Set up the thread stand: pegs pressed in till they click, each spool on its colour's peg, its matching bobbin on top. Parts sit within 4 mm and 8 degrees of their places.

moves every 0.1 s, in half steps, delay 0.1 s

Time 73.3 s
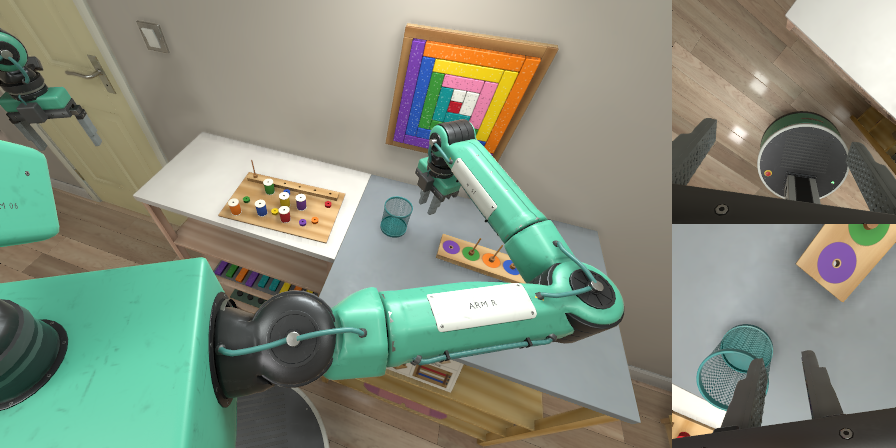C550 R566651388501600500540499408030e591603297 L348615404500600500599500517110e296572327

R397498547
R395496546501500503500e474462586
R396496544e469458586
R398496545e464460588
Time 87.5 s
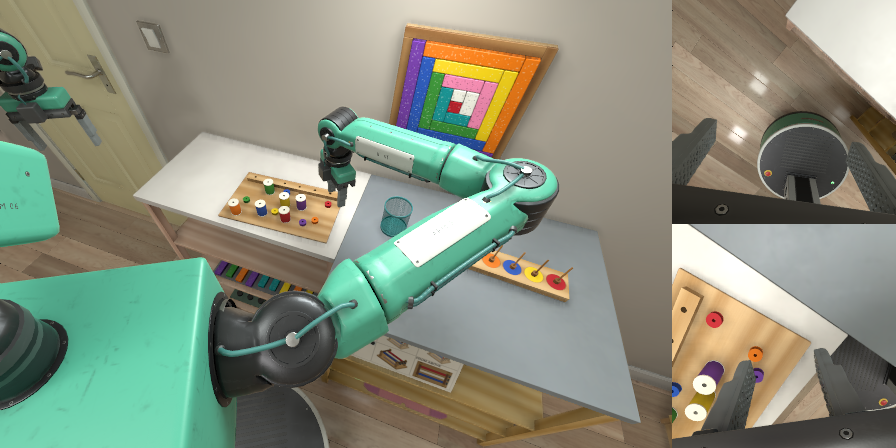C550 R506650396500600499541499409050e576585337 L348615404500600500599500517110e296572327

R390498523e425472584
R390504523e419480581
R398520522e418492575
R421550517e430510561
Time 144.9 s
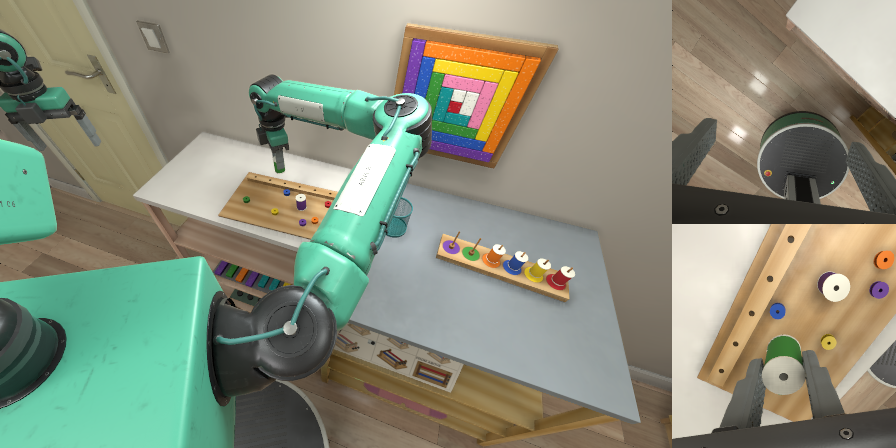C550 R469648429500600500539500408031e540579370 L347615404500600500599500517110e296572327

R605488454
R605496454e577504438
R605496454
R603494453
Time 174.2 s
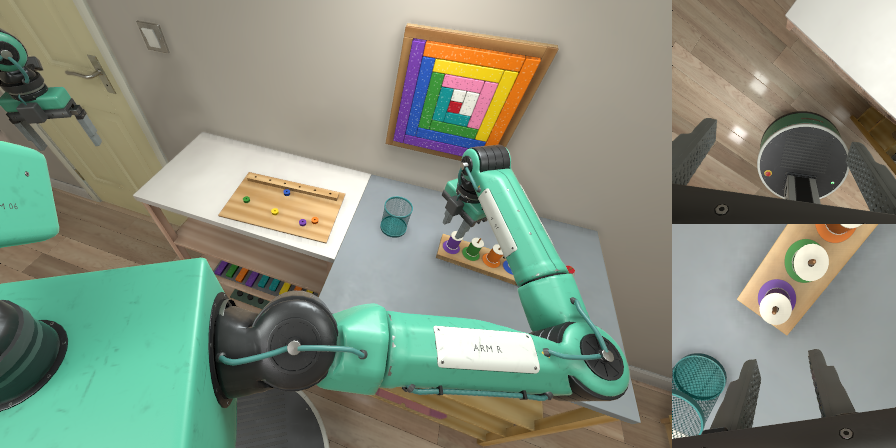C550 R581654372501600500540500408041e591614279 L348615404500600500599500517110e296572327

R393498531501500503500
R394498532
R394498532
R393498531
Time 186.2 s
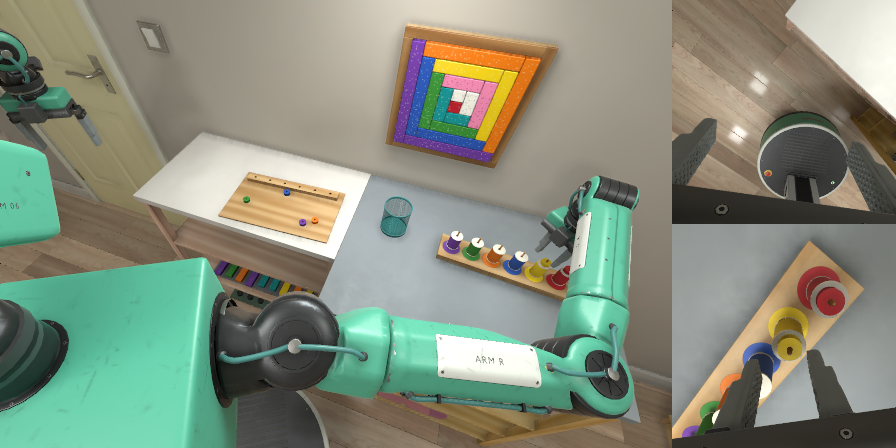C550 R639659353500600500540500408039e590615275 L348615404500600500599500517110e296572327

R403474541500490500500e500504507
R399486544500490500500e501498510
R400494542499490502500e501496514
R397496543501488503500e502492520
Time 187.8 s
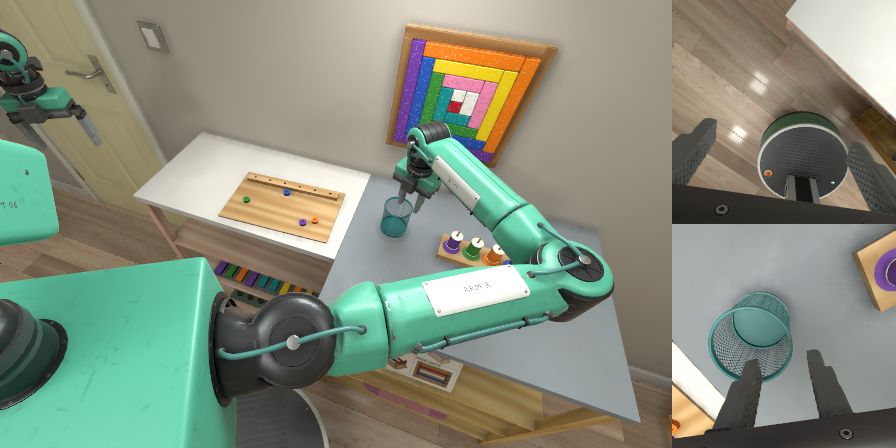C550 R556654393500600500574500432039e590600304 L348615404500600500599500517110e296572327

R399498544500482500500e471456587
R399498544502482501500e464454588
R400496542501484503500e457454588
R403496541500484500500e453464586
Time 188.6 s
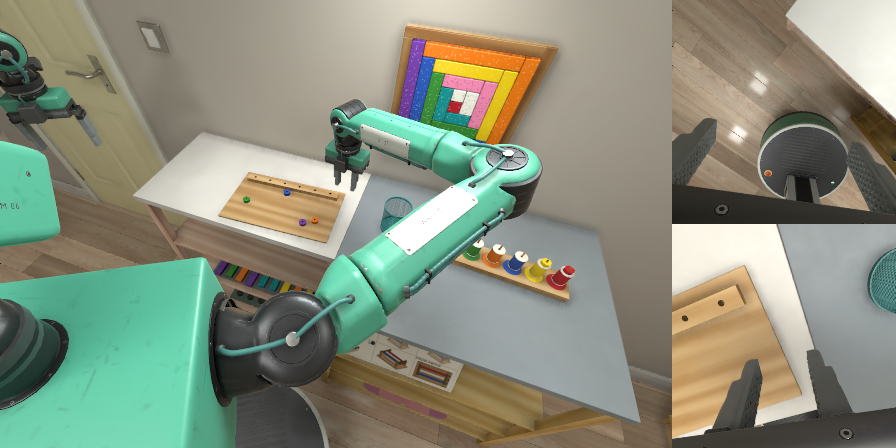C550 R513654413500600500588500453039e573583340 L348615404500600500599500517110e296573327

R400498542500486500500
R402500543500486500500e420484576
R401504545502488501500e414488573
R403514541502490501500
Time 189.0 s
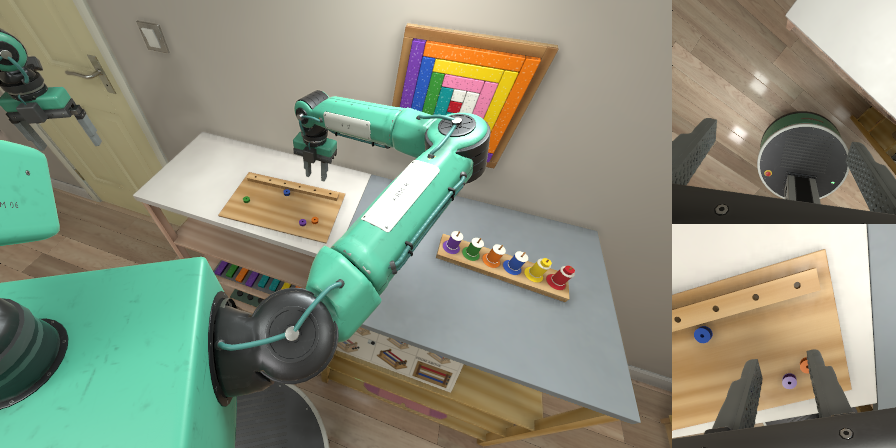C550 R489655424501600500593499463039e554579360 L348615404500600500599500517110e296572327

R409530538502490501500
R417548536502492501500
R433568528502494501500
R454580520
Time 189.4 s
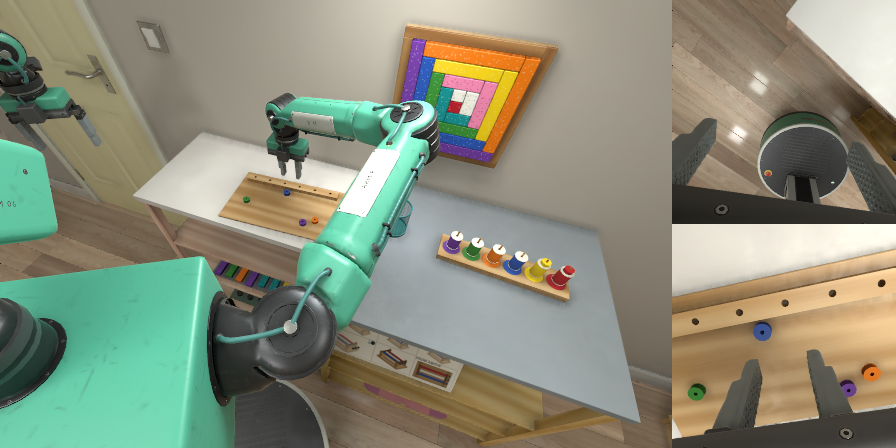C550 R473663431500600500595500468039e541582370 L347615404500600500599500517110e296572327

R476574509500498500500e461538524
R492556502e476526514
R498528499
hold
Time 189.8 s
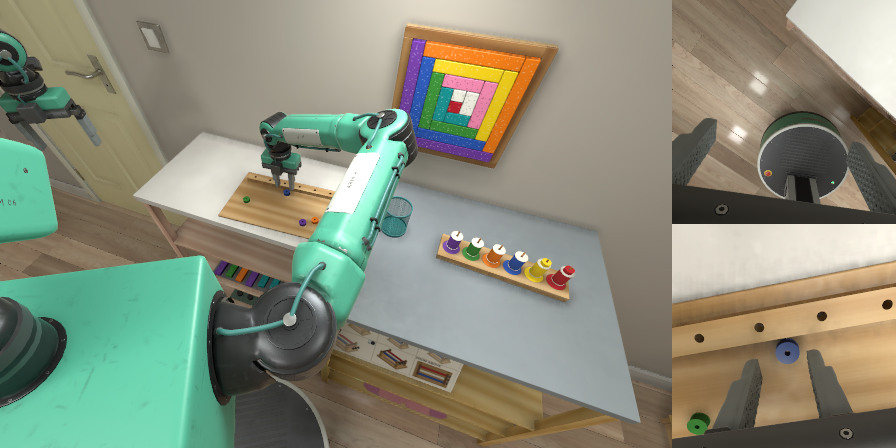C550 R468678434500600499595499470039e532590375 L347615404500600500599500517110e296572327

R501498498
hold
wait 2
R502498497
R504498498
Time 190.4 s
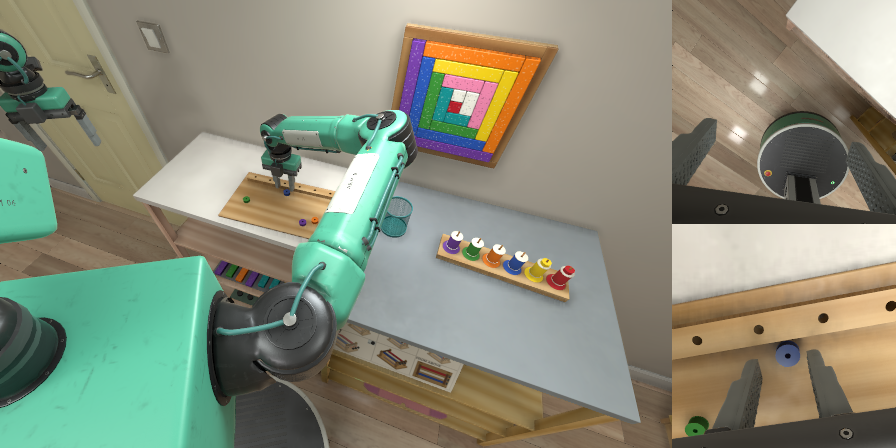C550 R468678434500600500595500470039e533590375 L347615404500600500599500517110e296572327

hold
hold
hold
R502512497
R503524495
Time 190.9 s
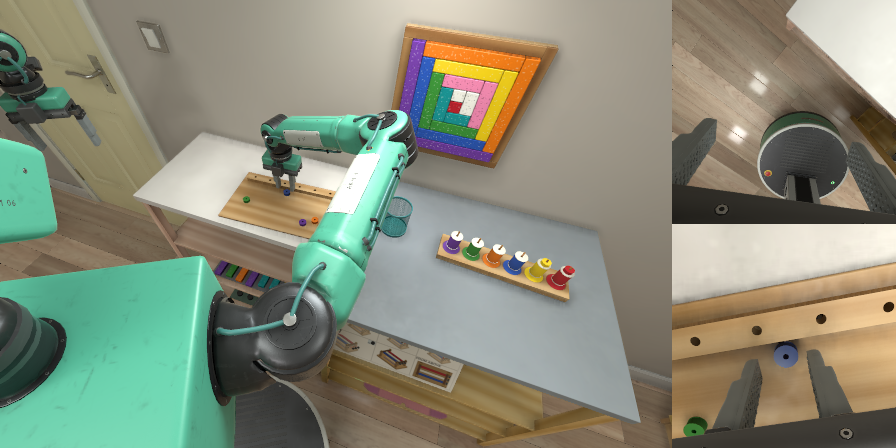C550 R468678434500600500595500470039e533590375 L347615404500600500599500517110e296572327

R503524495
R500518496
R499510497
R499504497
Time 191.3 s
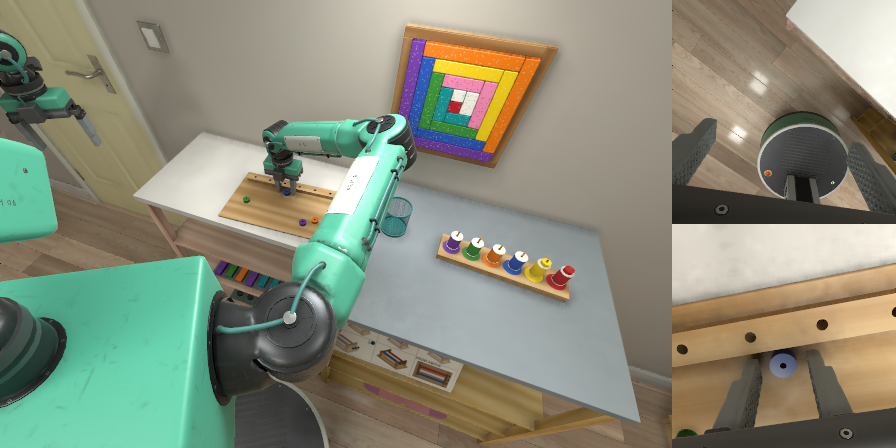C550 R469683433500600500595499470039e532593375 L347615404500600500599500517110e296572327

hold
R501498498500500500479
R501498498
hold
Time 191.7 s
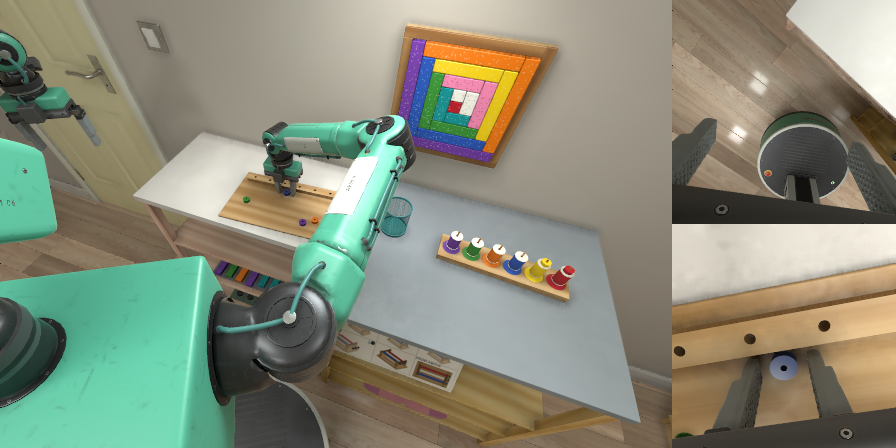C550 R469683433500600500595499470030e532593375 L347615404500600500599500517110e296572327

hold
hold
R499498497502500501496
hold
R501498498500500500500
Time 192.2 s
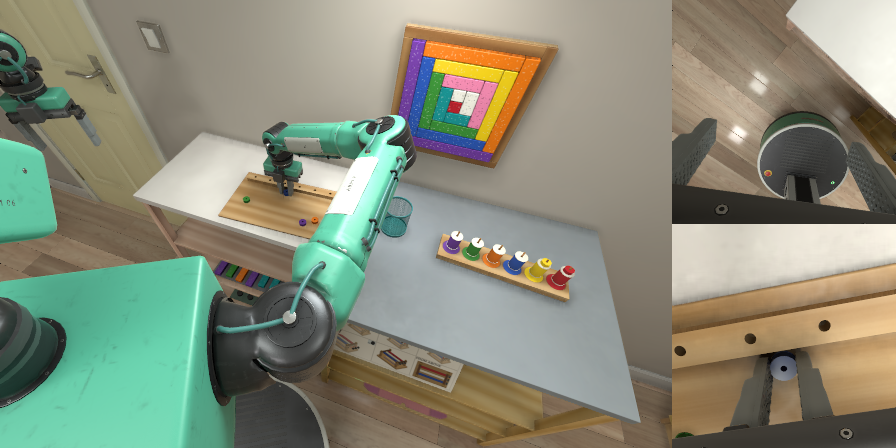C550 R469683433500600500595500470021e533593375 L347615404500600500599500517110e296572327

hold
R501494498
R502468497
R506436494
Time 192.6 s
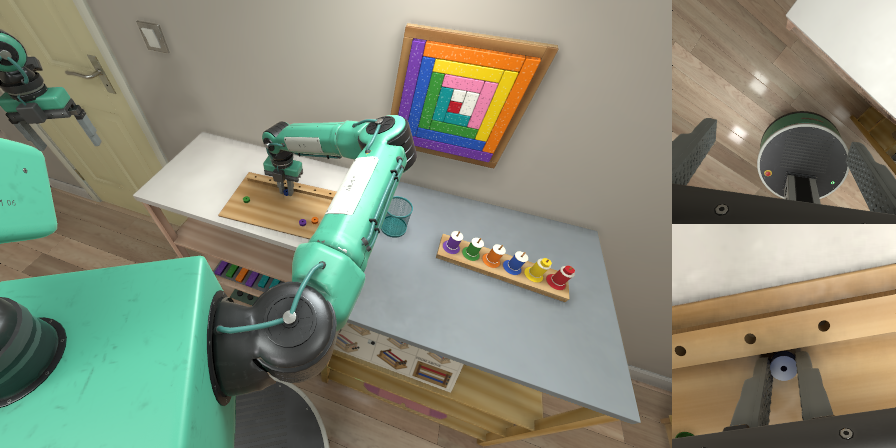C550 R469683433500600500595500470021e533593375 L347615404500600500599500517110e296572327

R518410489500502500500
R535400483500504500500e534452476
R556406474500506500500e550454464
R573424466498506499500e562468457
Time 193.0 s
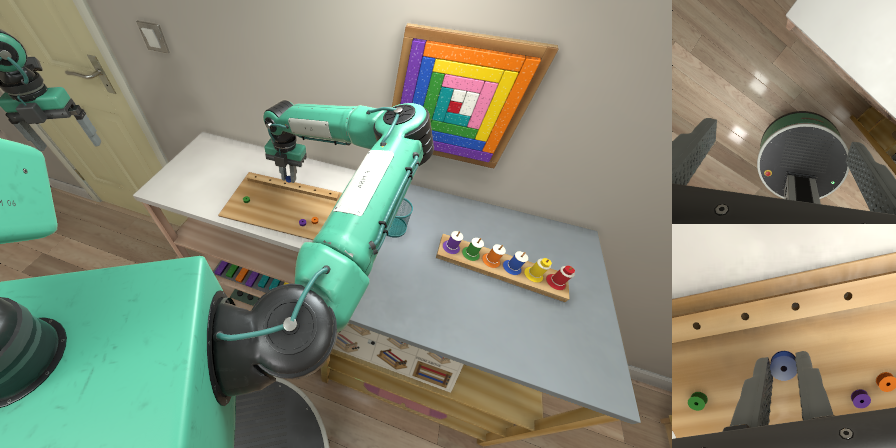C550 R474664431500600501595500468021e539584371 L347615404500600500599500517110e296572327

R588448458498508499500e574484448
R598468454500512500500e578494441
R601484452500514500500e579504435
R602492450500514500500e576512431
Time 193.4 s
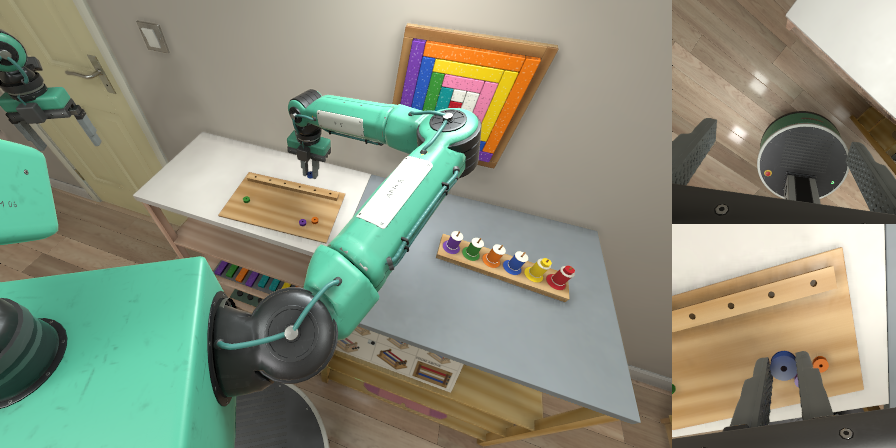C550 R493654422500600501592500461021e555579359 L348615404500600500599500517110e296572327

R602496450498516499500e570516430
R603498453498516499500e564520428
R603498453498516499500e563526423
R602498450500518500500e556528422
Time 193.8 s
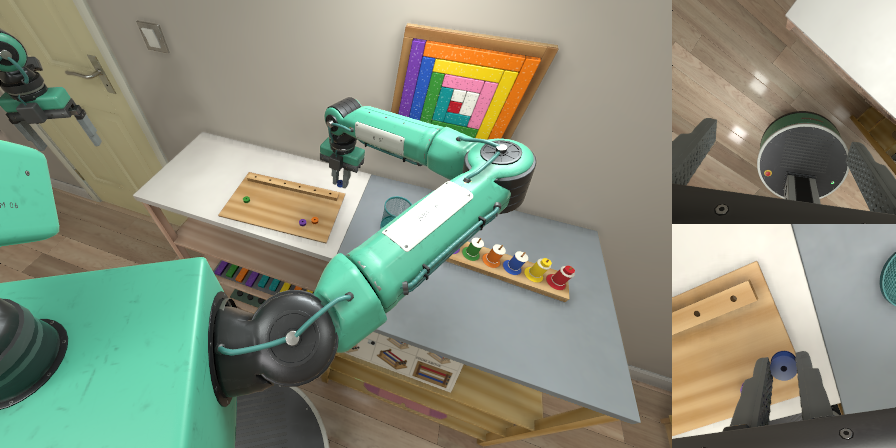C550 R515654412500600500587500451021e571583342 L348615404500600500599500517110e296572327

R601498452500518500500
R601498452500518500500
R601498452498520499500
R601498452499520497500
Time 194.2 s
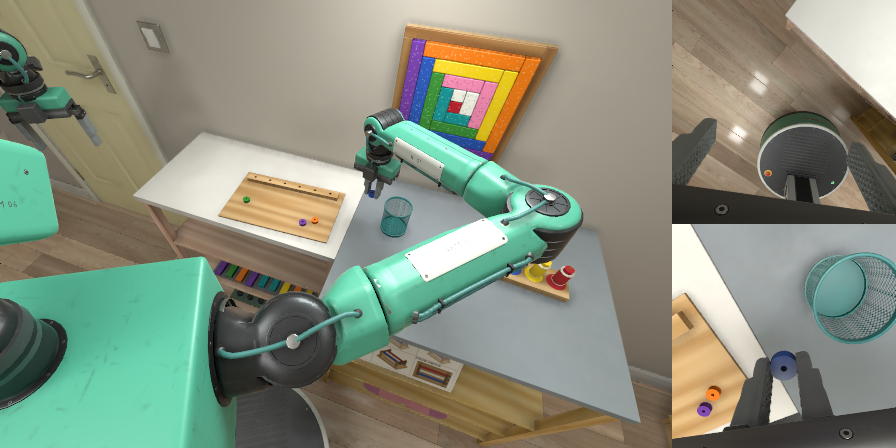C550 R537654401499600500580501439021e584590323 L348615404500600500599500517110e296572327

R601498452501520498500
R602496450501520498500
R602496450498518499500
R601496452498518499500e508544433
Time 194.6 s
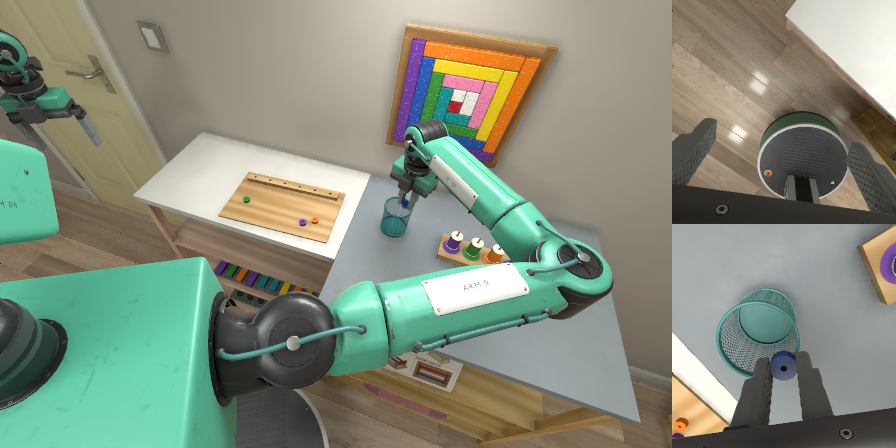C550 R559654391500600500570500428021e590600305 L348615404500600500599500517110e296572327

R601498452501518498500e507542435
R601498452501518498500e503538442
R602498450498518499500e500534452
R601496452500518500500
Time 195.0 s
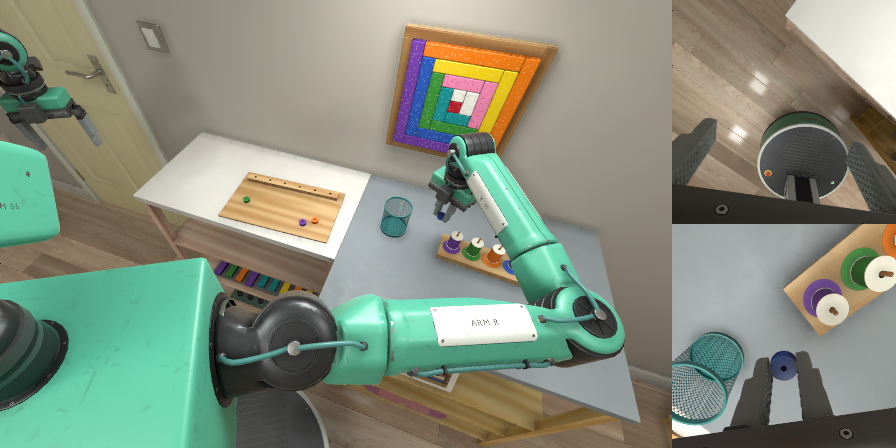C550 R581654380499600500559500419021e592609290 L348615404500600500599500517110e296573327

R601496452501518498500
R601498452499516497500
R600496451499514497500e497514473
R601496452499514497500e497512477
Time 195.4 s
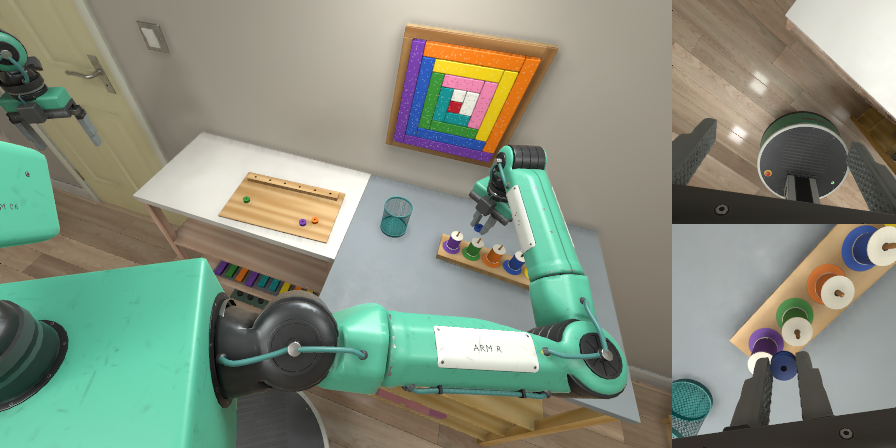C550 R603654370499600500549500413021e591614280 L348615404500600500599500517110e296572327

R600496454501512498500e497510485
R595498455501510498500e499504490
R577498461499508497500e501498498
R555496472e501498503
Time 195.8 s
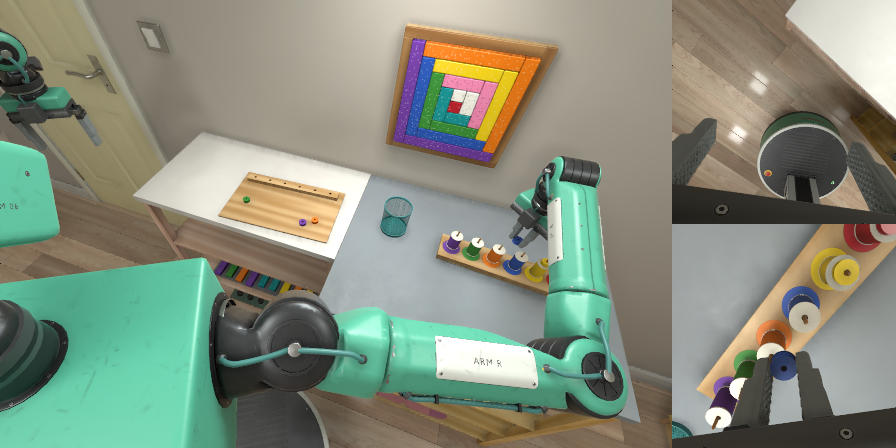C550 R624654360499600500541500409021e590617276 L348615404500600500599500517110e296572327

R529496486500502500500
hold
R498496499
hold
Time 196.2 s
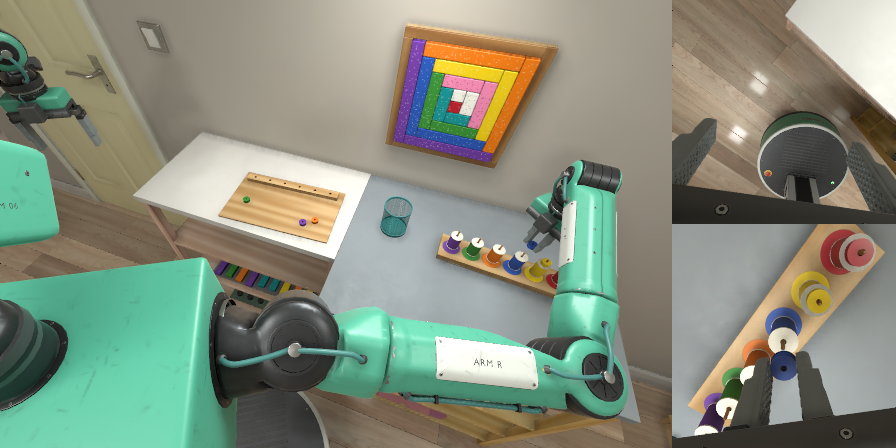C550 R630654358499600500540500408021e590617276 L348615404500600500599500517110e296572327

hold
R499498497
hold
R497498498
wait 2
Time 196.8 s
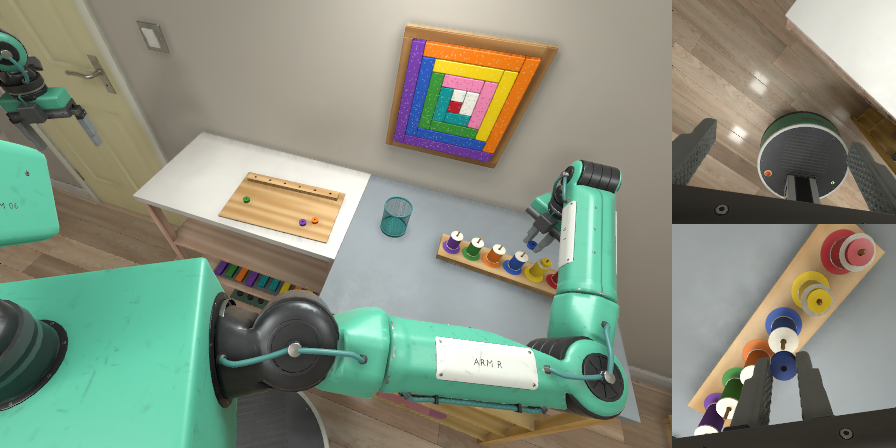C550 R629654358499600500540500408021e590617276 L348615404500600500599500517110e296572327

hold
R498512499
R498526499
R499528497
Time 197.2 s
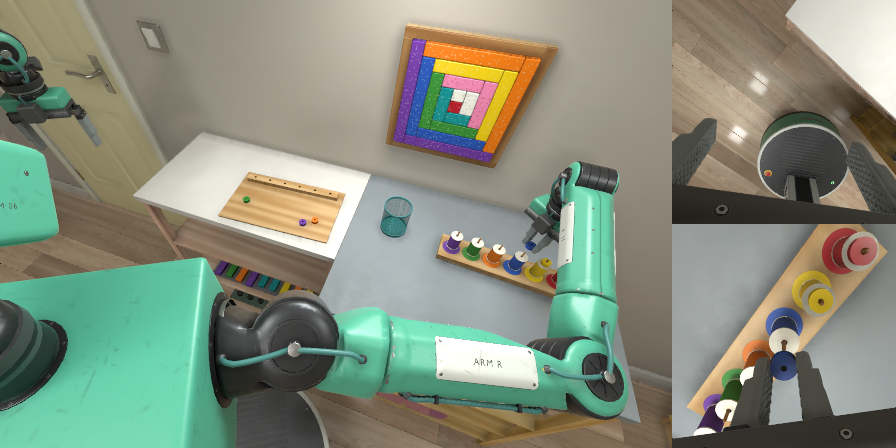C550 R629657358499600500540500408021e590617275 L348615404500600500599500517110e296572327

R499522497501500498500
R497518498
R497514498
R499516497
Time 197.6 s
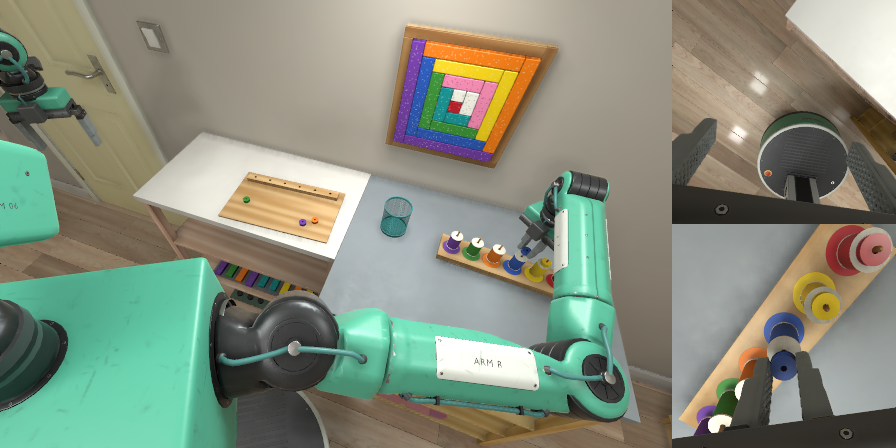C550 R629661358500600500540500408021e590617274 L348615404500600500599500517110e296572327

R499520497e500508504
R499516497
R498508499500500500518
hold
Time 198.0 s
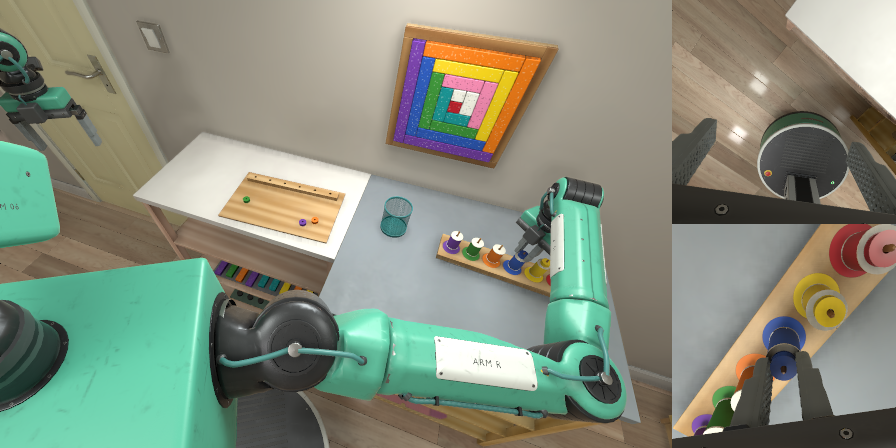C550 R629666358500600500540500408027e590618274 L348615404500600500599500517110e296572327

hold
R499498497
hold
hold
hold
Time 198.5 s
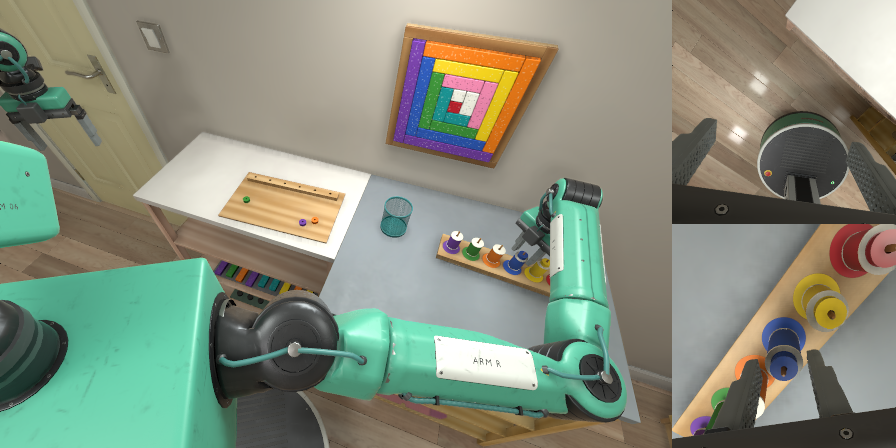C550 R630666358500600500540500408039e590618274 L348615404500600500599500517110e296572327

R491468499
R480444502
R448444514e500500507
R417460524
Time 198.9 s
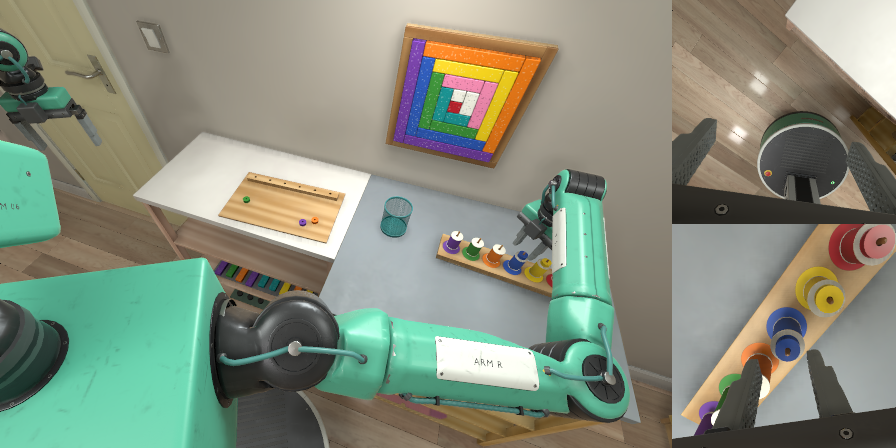C550 R625658359500600500540500408039e590618274 L348615404500600500599500517110e296572327

R400474530
R395484530e502494513
R395494530e502496517
R394496532501500503500e503492523
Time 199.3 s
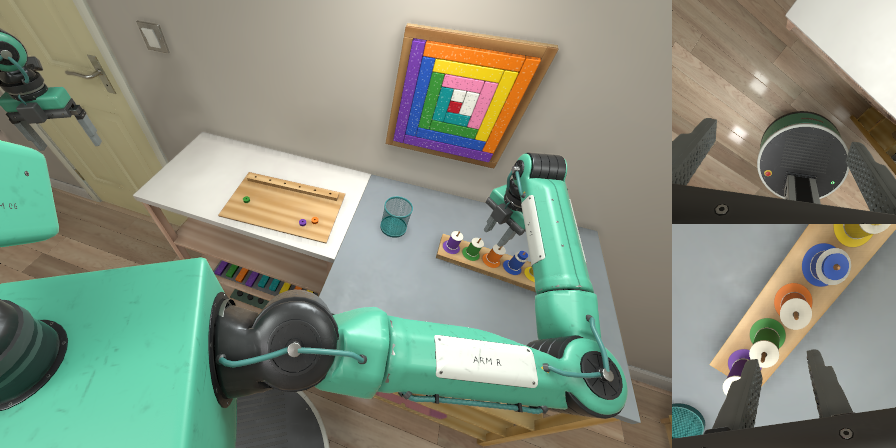C550 R606654365501600500540499408039e590617276 L348615404500600500599500517110e296572327

R392498532e505484528
R394498532e504482532
R395498530e504476541
R394498532e504474546
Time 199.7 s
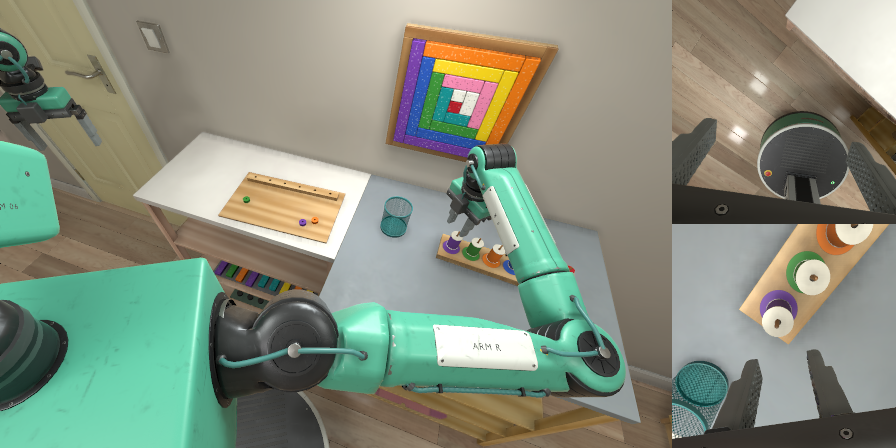C550 R584654373501600500540500408039e591615281 L348615404500600500599500517110e296572327

R393498531e502470552
R395498530
R395498530
R394498532
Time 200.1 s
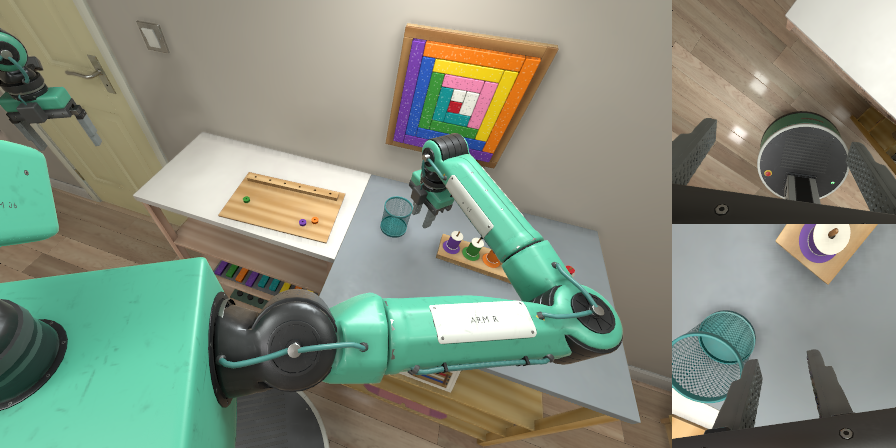C550 R559654381501600500540500408039e591606295 L348615404500600500599500517110e296572327

R394498532501502503500
R395498530
R395496530
R395496530
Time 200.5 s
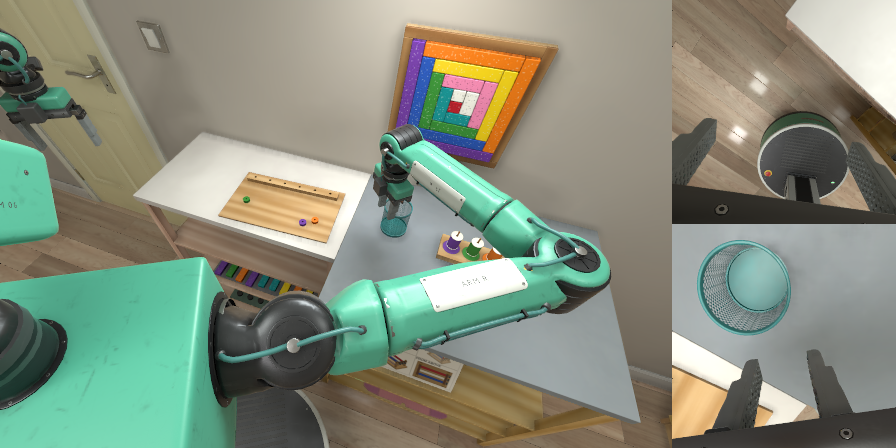C550 R540654388500600500539500408039e589599307 L348615404500600500599500517110e296572327

R395498530e462448594
R395500530e455448594
R397504531e444452597
R398514529
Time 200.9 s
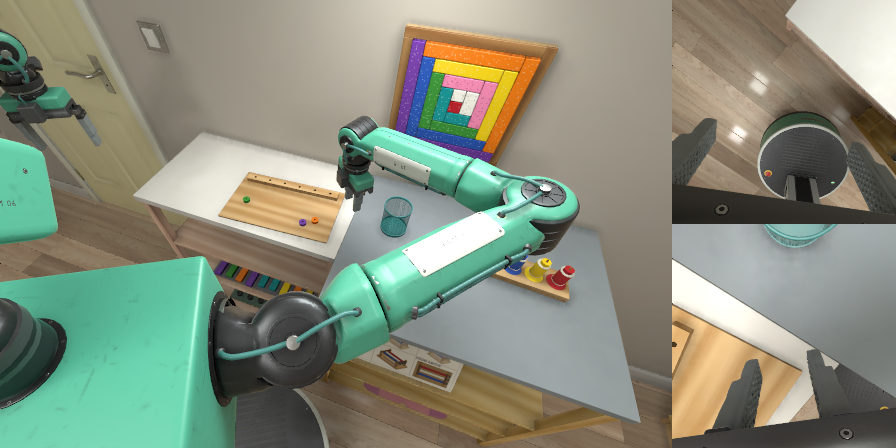C550 R517655395500600500539500408039e582588326 L348615404500600500599500517110e296572327

R402530529
R412548526499500502500
R432568519
R452580512e454512557
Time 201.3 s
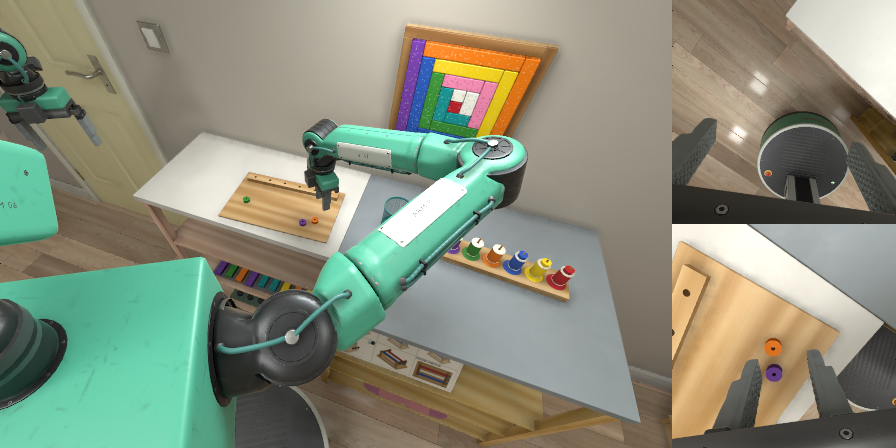C550 R498663402500600499539499408039e570583345 L347615404500600500599500517110e296572327

R474574506
R490556501
R498530499
R501508498
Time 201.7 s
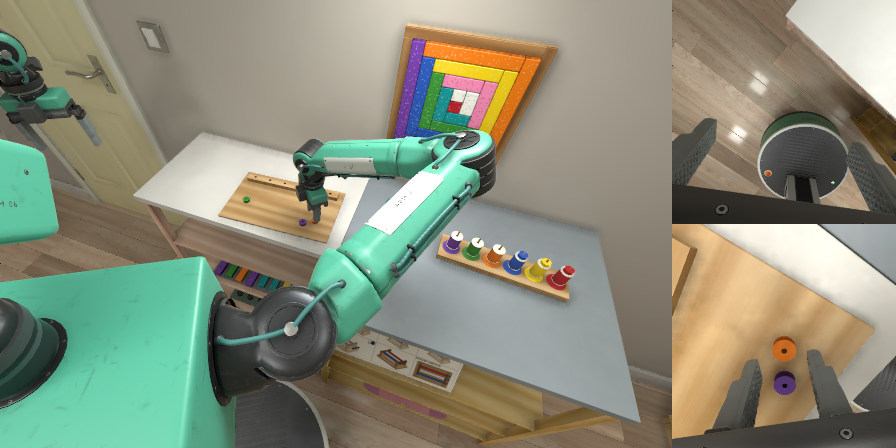C550 R493678403500600500539500408039e563586354 L348615404500600500599500517110e296572327

hold
hold
R501510498
R504522498
R504524498
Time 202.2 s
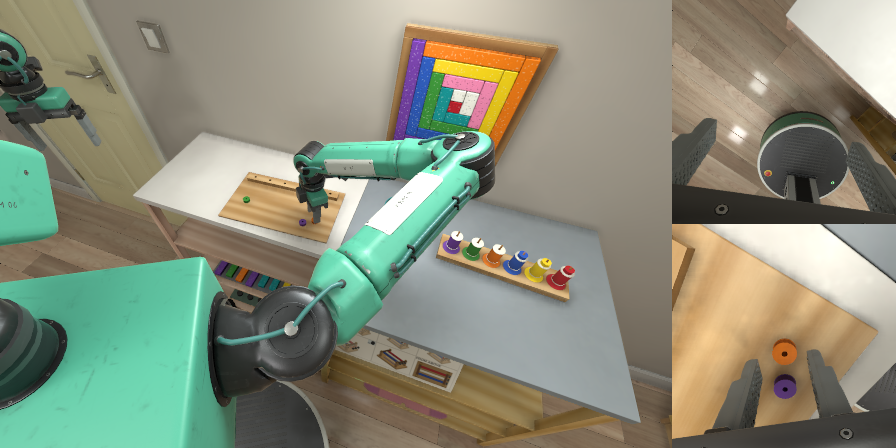C550 R493678403500600500539500408039e563587354 L347615404500600500599500517110e296572327

R501518498
R499510497
R499504497
hold
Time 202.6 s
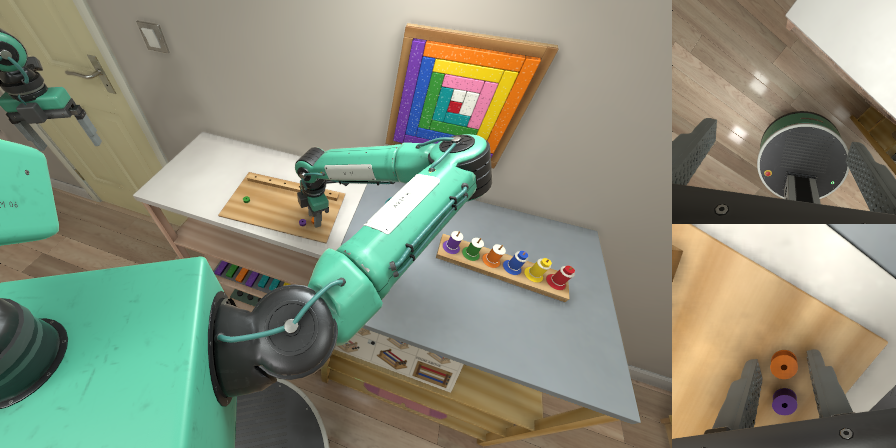C550 R493683403500600500539500408039e562589355 L348615404500600500599500517110e296572327

hold
R499498497500500500479
hold
hold
